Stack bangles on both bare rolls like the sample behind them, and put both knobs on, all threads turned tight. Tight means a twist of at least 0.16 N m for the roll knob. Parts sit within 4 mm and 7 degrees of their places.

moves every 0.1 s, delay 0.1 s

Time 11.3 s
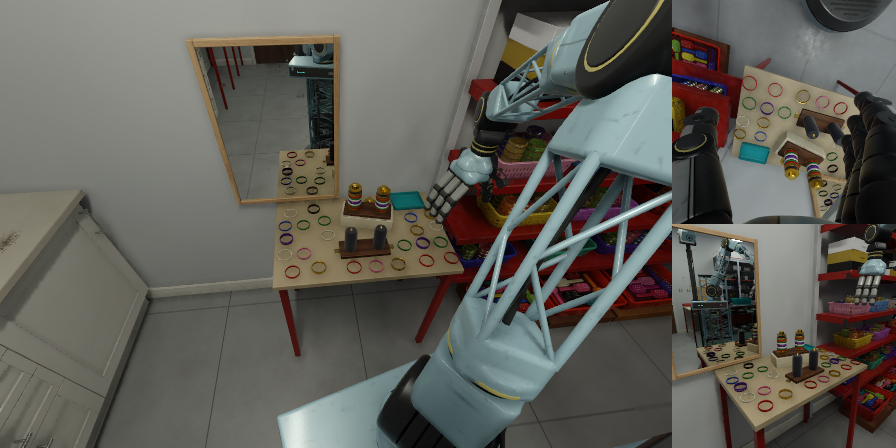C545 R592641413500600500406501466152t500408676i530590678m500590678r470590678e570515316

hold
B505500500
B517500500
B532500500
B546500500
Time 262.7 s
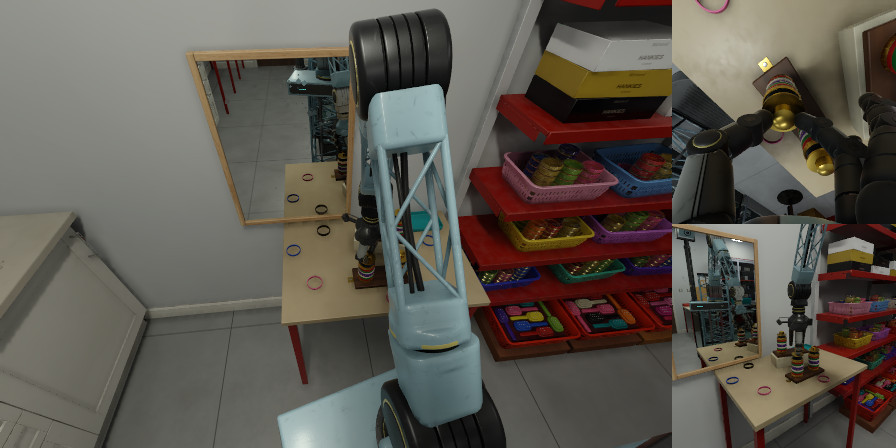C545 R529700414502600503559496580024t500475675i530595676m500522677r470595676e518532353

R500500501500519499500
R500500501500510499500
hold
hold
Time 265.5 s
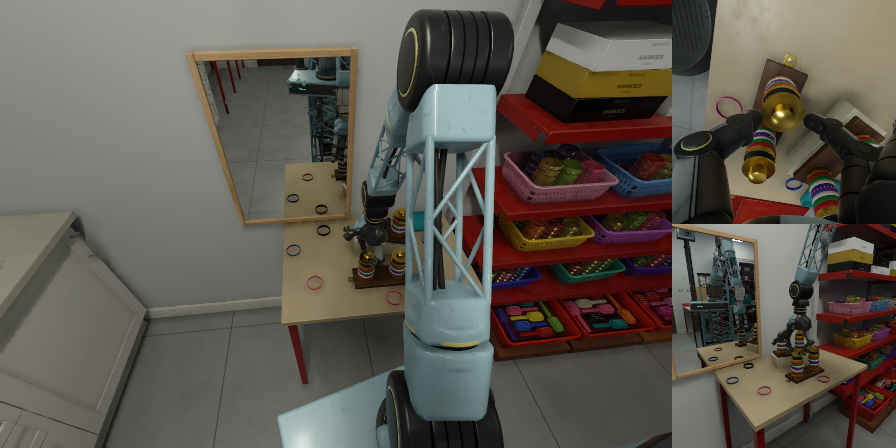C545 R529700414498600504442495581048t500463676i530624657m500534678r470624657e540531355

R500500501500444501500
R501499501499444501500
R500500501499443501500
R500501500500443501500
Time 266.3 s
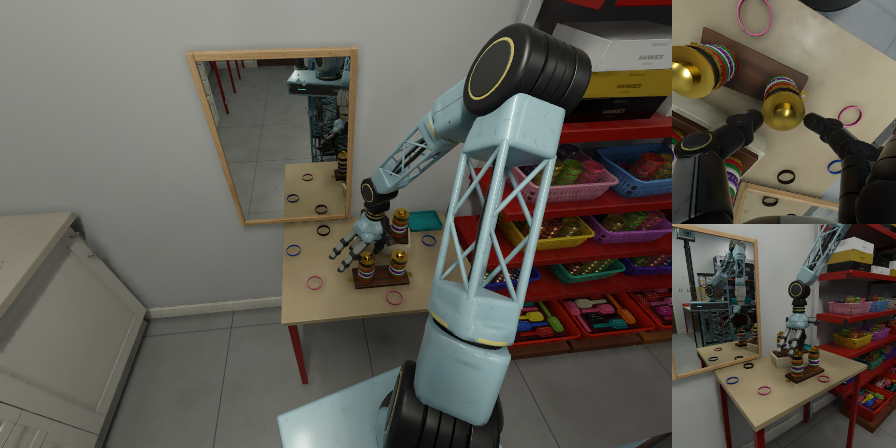C545 R529700415496600497416495445048t500463676i530624657m500534678r470624657e564538357

R499500500500446501500
R499500500500446500500t500501500m500499500
R499500500501447500500t500505500m500496500
R499500499500447501500t500508500m500492500
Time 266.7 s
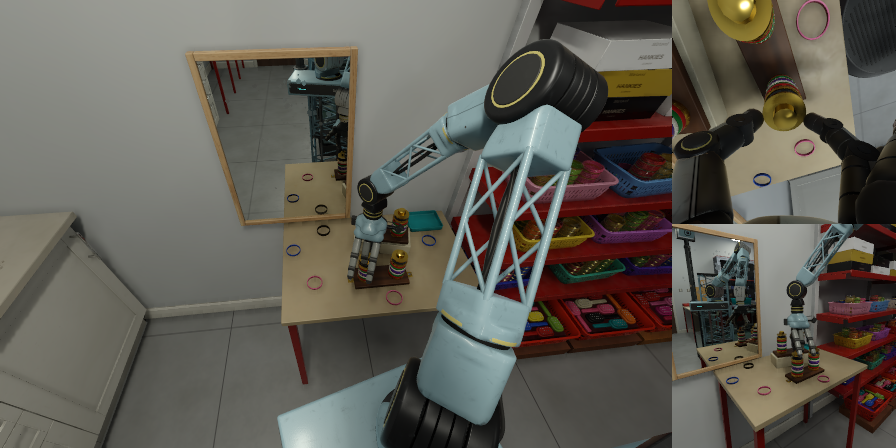C545 R528700415499600495480495402048t500463676i530624657m500534678r470624657e575543359

R499500499500459501500t500511500m500490500
R500500500500480500500t500512500m500489500
Rt500502500m500498500
R499500500500500500500t500505498i500497503m500491497r500497503
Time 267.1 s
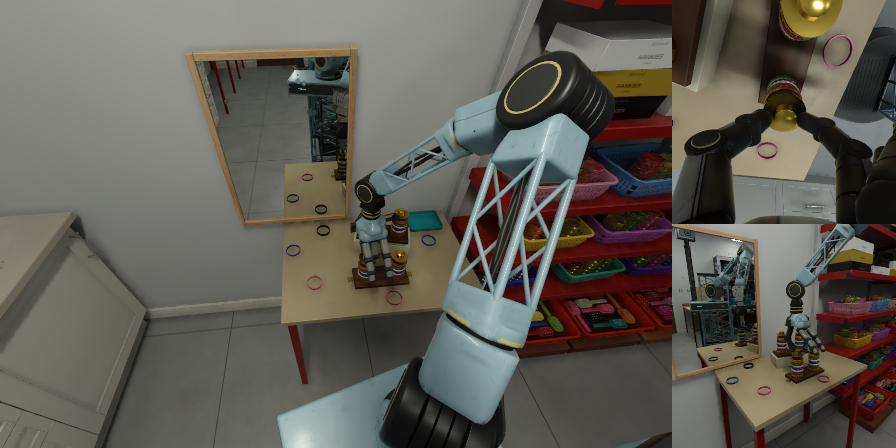C545 R528700415501600495527495404028t500474676i530624657m500525678r470624657e581547360

Rt500509496i500494505m500482493r500494505
Rt500514494i500493506m500475490r500493506
R500499500500512500500i500492506r500492506
R500500500500532500500t500516494i500492506m500474490r500492506e490493498
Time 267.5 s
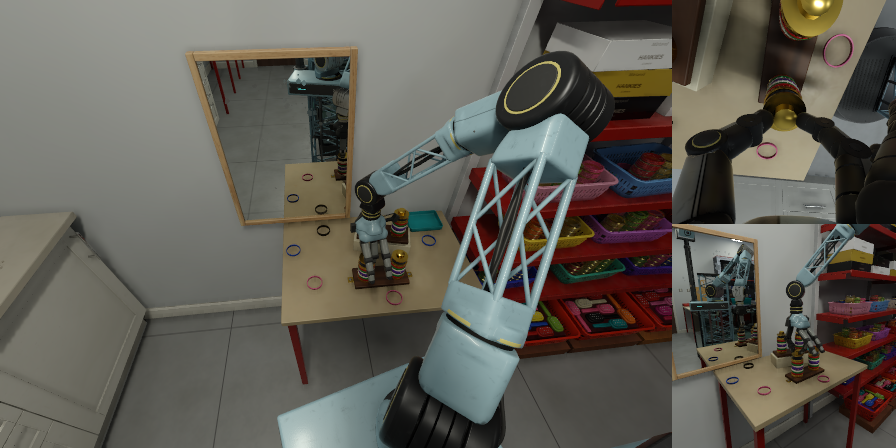C545 R528700414501600495521495402026t500475675i530618663m500524677r470618663e581547360

R500500501500548499500i500492506r500492506
R501500501499553499500i500492505r500492505
R501500501499553500500i500492505r500492505
R501500500499554500500i500492505r500492505
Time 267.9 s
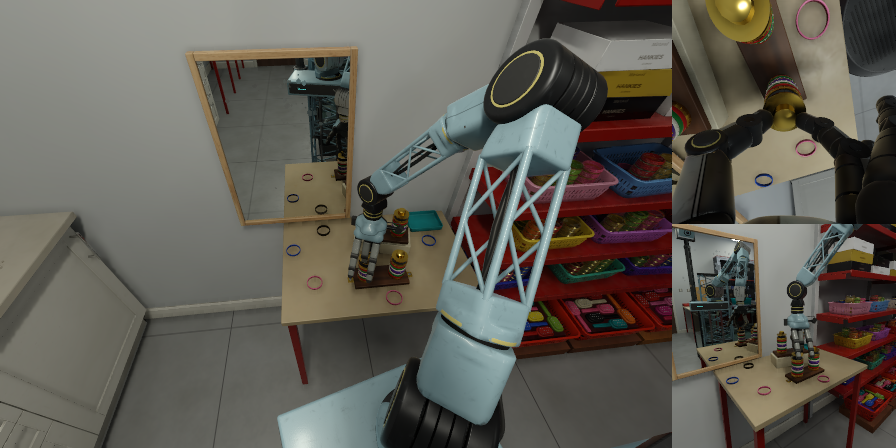C545 R529700415498600496460495408025t500475675i530609669m500523677r470609669e575543359

R500500500500555500500i500492505r500492505
R500500500500555500500i500492504r500492504
R500500500499555500500
R500500500499555500500i500495502m500476491r500495502
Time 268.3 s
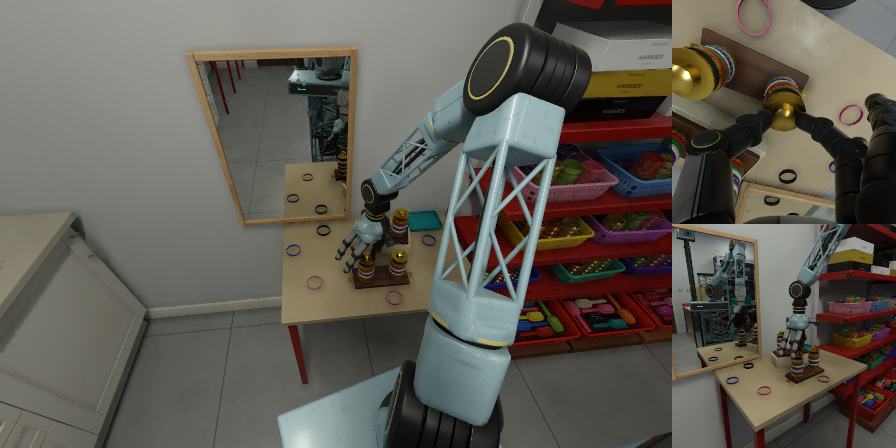C545 R529700415495600499407495464025t500474675i530599674m500523677r470599674e564537358

R500500500499556500500
R500500500500556500500
R500500500500555500500
R500500500500555500500
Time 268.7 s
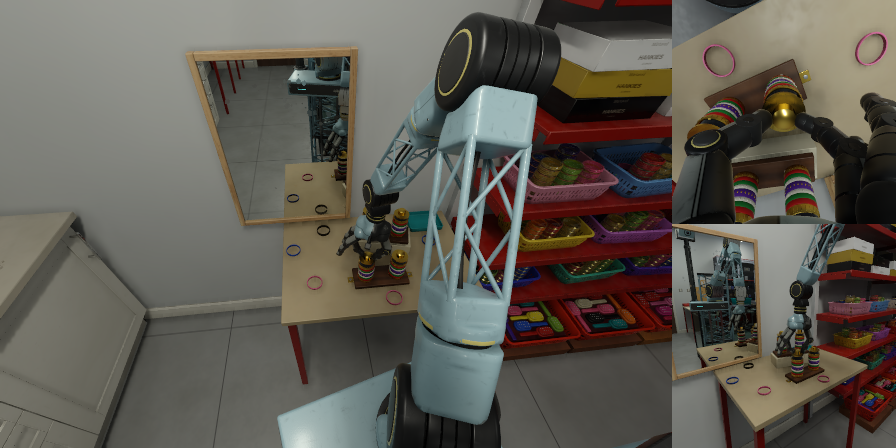C545 R529700415496600502414495551025t500474675i530596676m500522677r470596676e548533356

R500500500500555500500
R500500500501555499500i500498501r500498501
R499500500501555499500
R499500500501555499500
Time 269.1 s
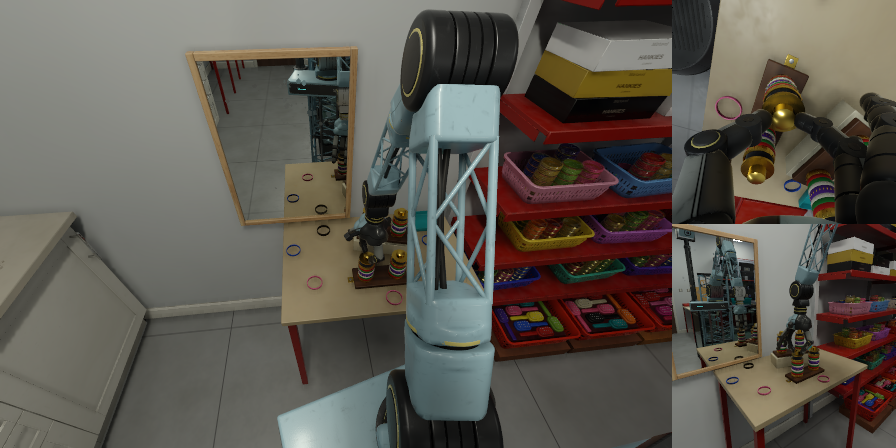C545 R529700414498600504467496594025t500474676i530595676m500522677r470595676e538531355

R499500500501555499500
R499500500501556499500
R499500501501551499500
R499500501501543499500
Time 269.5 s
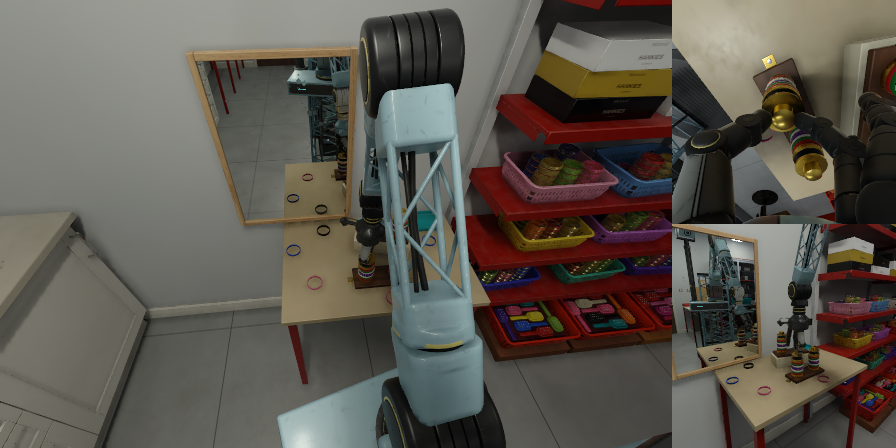C545 R529700414502600504552496585025t500473676i530594676m500522677r470594676e519532353

R499500501501534499500
R500500501501524499500
R500500502500514499500
R500500502500506500500
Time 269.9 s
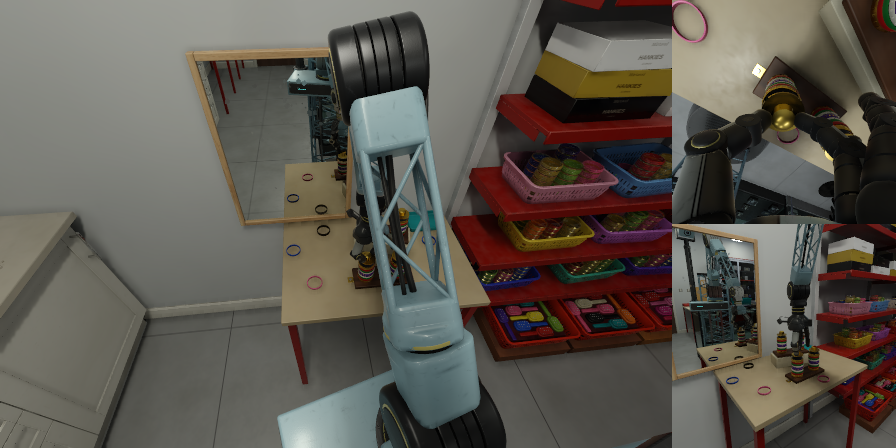C545 R529700414504600502580496559025t500473676i530594676m500522677r470594676e512533353

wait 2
Rt500514495m500483494
Rt500505498m500494498
Rt500499500m500501500
hold
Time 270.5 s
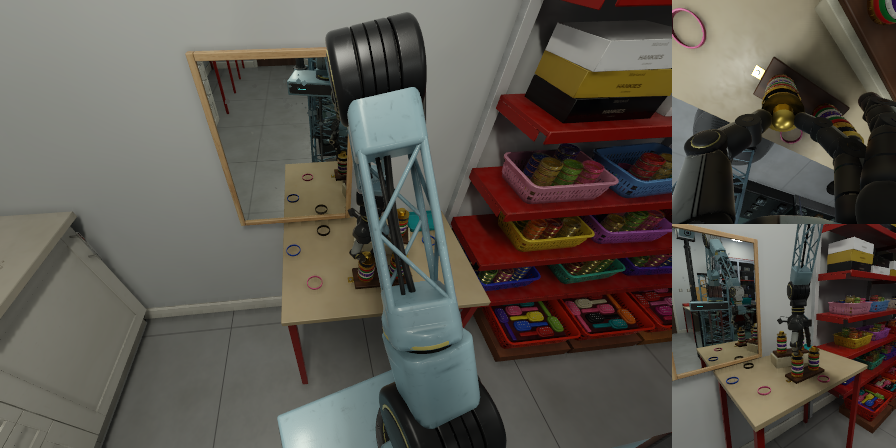C545 R529700414503600502581496558025t500473676i530594676m500522677r470594676e512533353

Rt500499500m500501500
R500500499t500499500m500501500
Rt500497500m500503500
Rt500493500i500510495m500508500r500510495
Rt500492500i500517491m500510500r500517491
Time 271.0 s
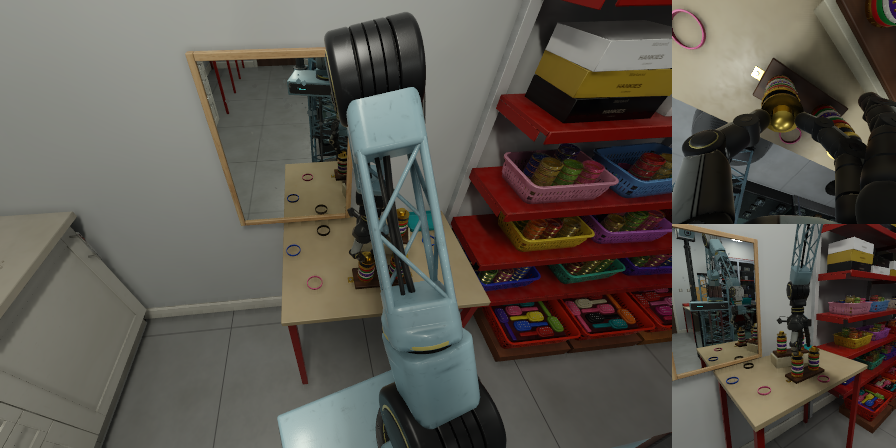C545 R529700414504600503581495558030t500471676i530594676m500524678r470594676e512533353

Rt500494500i500517491r500517491
Ri500516489r500516489
Ri500514490r500514490
Ri500511491r500511491
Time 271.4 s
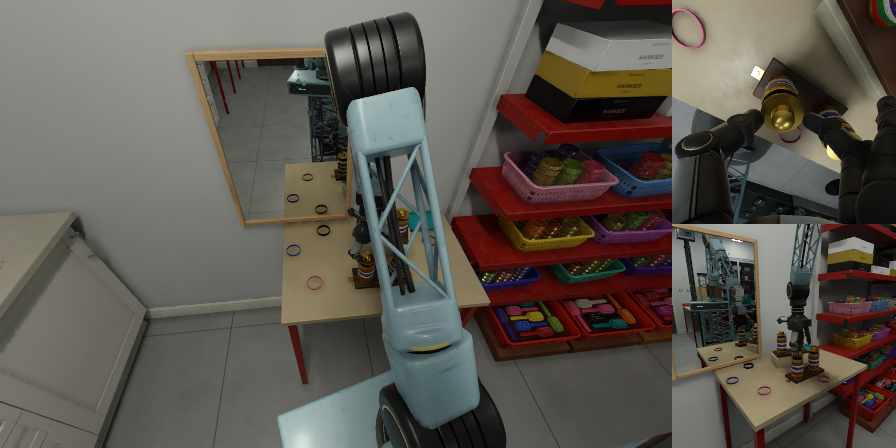C545 R529700414504600503581495558047t500464676i530613667m500533678r470613667e512533353

Ri500507494r500507494
R500500500500497500500
R500500500500478500500
R501500500500458500500i500501499r500501499
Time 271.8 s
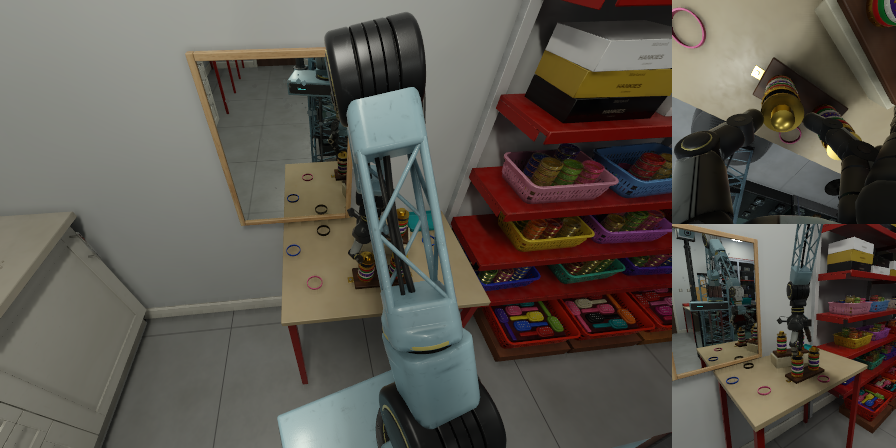C545 R528700414504600503578495562047t500463676i530624658m500534678r470624658e514533353

R502500500500446500500
R501500500500443501500
R500500500500443501500
R501499501500443501500
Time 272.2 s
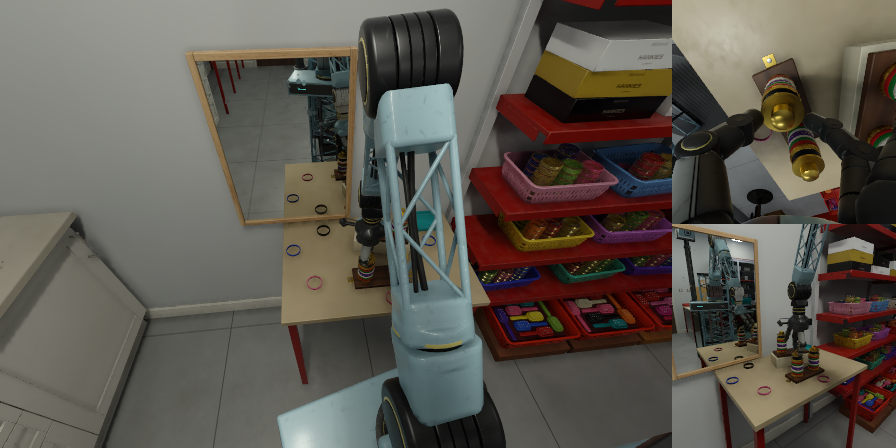C545 R529700414501600505513495599048t500463676i530624657m500534678r470624657e528531354

R500500501500443501500
R500500501500443501500
R501500501500443501500
R500499501500444501500
